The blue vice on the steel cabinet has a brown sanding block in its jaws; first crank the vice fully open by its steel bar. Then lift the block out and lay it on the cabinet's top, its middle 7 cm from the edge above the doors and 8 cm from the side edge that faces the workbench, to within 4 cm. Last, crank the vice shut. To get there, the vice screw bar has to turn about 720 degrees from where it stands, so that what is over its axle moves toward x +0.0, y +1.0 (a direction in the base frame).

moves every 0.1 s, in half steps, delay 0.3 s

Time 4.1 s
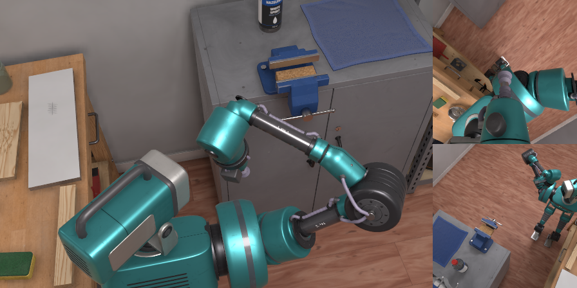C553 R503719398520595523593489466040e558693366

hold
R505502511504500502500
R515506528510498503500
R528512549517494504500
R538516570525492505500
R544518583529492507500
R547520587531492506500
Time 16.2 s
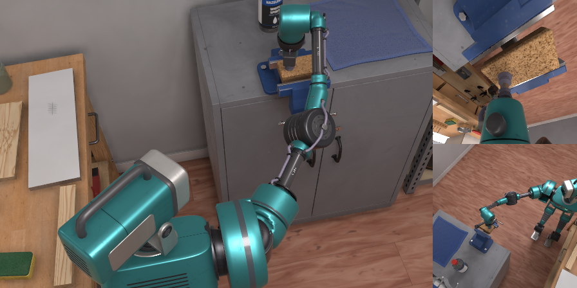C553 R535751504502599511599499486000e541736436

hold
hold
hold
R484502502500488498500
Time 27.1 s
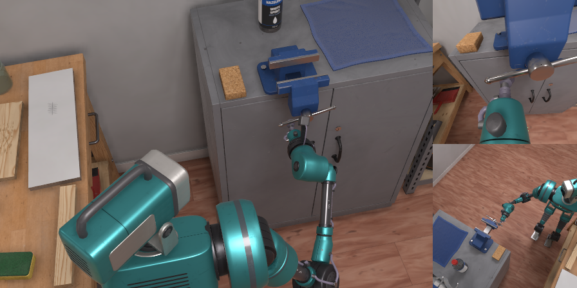C553 R533780481482518597597488521040e546808379

R601490520e522478514
R599532520
R577572517
R543598509
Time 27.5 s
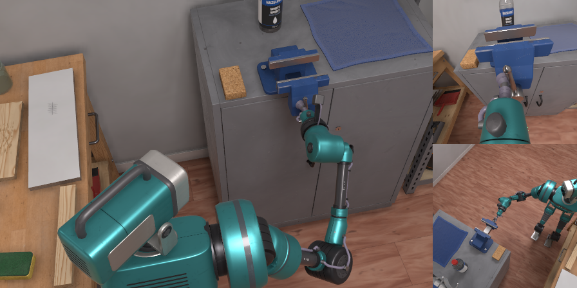C553 R547765484481518597597488521040e554801386

R498606500
R459602495e442546473
R422570487e442542469
R399534484e452532469
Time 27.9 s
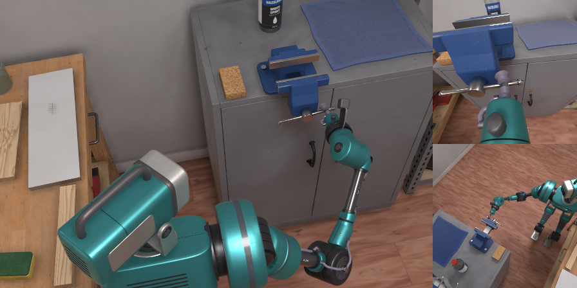C553 R559781487482517597597488520040e549806382

R397488482e466520486
R406450485e479512507
R439414491e498496534
R476394499
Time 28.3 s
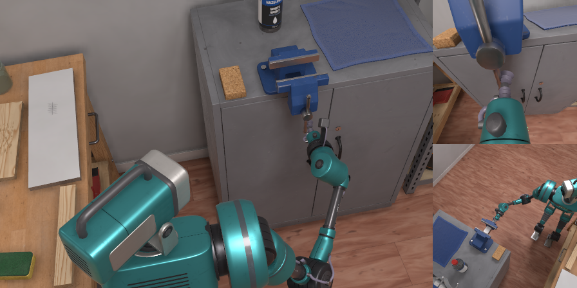C553 R543792484482518597597488520040e539813377

R521396508
R558410513
R587446518
R603484520e532470518
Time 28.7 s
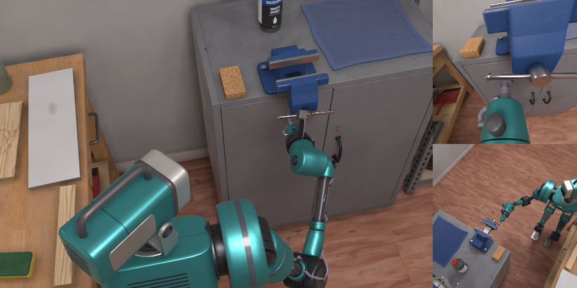C553 R534774483482518597597488521040e542810386

R599530520e510492503
R581568517e493508493
R543596509e472526483
R504606504e455536475
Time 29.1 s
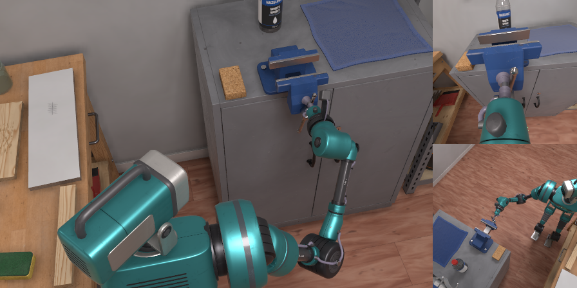C553 R554768487481517597597488521040e549804390

R459600495e446542468
R426578487e441542463
R403538483e448532466
R395494482e457522479
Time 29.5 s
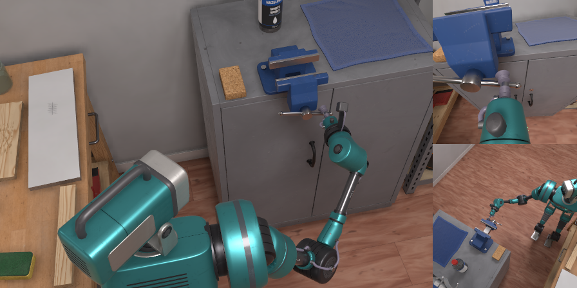C553 R557785488482517597597488520040e541811385

R408450485e474510503
R428418490e493498529
R474398499e520482552
R515394506e542466562
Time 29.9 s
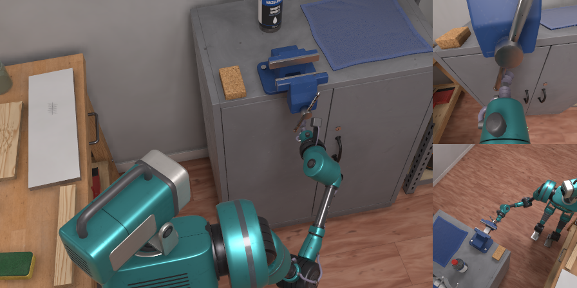C553 R539790485482518597597488520040e532816381

R556412512e553458554
R585438518e553456540
R601484520e541468519
R603524520e523484503
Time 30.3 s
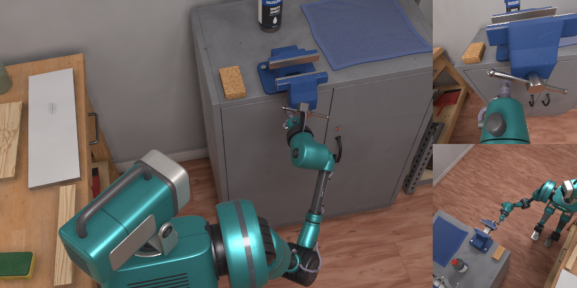C553 R536770485482518597597488521040e539810392

R581566517e499504490
R552594510e480520482
R506606503e460534472
R467604496e446540466
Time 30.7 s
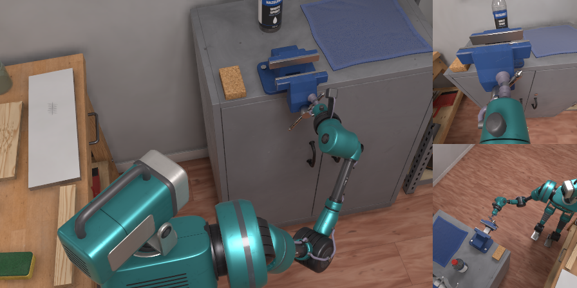C553 R555770489481517597597488521040e544806394

R430576488e439540463
R403544483e439534463
R397498482e451524476
R404466485e465514494
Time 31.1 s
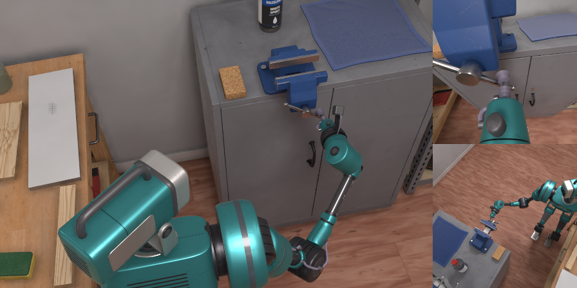C553 R554789489482517597597488520040e534814387

R439468491
hold
hold
R500500500
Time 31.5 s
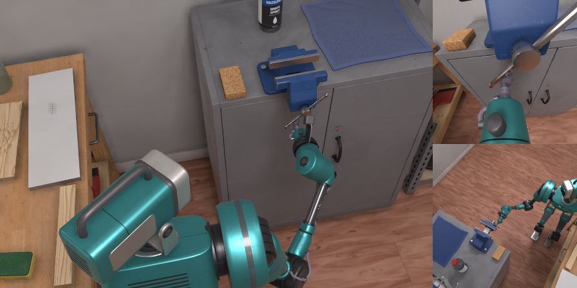C553 R535788486482518597597488521040e526817385

R498492500
R492454499
R494412499
R523392505
